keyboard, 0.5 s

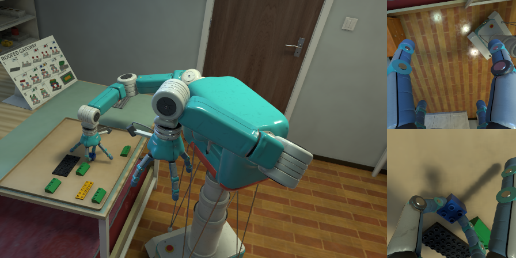R -332 917 1074, 0 100 0, -12 0 -99, 25, tips 0 -19 122, 90 0 114, 0 20 122, -90 0 113. L -4 523 565, 0 100 -1, -47 0 88, 126, tips 0 73 123, 73 0 123, 0 -73 123, -73 0 123. Base. Camera 1702, 8 55 83, 99 -14 0

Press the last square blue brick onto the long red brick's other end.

R> d2 r57 w73 e10 x15 thumb 0 1 -1 index -5 0 4 ring 3 0 2
